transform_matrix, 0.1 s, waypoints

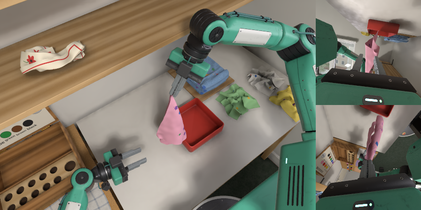R 480 42 416, -1 49 -87, -86 -45 -24, 2. L 455 210 189, -6 -98 -21, 100 -6 0, 34. Base. Camera 134 279 938, 52 -26 -81, -53 -84 -7
right matrix: 0.512 -0.859 -0.011 0.480 -0.745 -0.451 0.492 0.042 -0.427 -0.243 -0.871 0.416; gripper: 0.002
left matrix: 0.011 0.998 -0.057 0.455 0.208 -0.058 -0.977 0.210 -0.978 -0.001 -0.208 0.189; gripper: 0.034
base: 0.000 0.000 0.000

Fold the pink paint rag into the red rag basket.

right matrix: 0.535 -0.844 -0.028 0.479 -0.729 -0.478 0.489 0.042 -0.426 -0.242 -0.872 0.417; gripper: 0.000
left matrix: 0.009 0.998 -0.058 0.457 0.213 -0.059 -0.975 0.196 -0.977 -0.003 -0.214 0.189; gripper: 0.031
